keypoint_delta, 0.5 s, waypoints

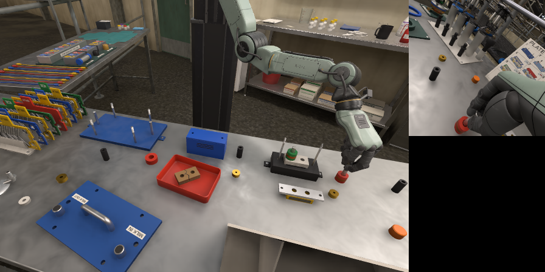R 450 444 443, 1 100 -6, 18 -6 -98, 0, tips 20 44 149, 31 62 150, 8 65 150, -13 51 67. Camera 518, 1 62 79, 100 -2 0

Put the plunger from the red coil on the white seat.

R489451503501500496500501505t501507497i499495498m500495498r500501500
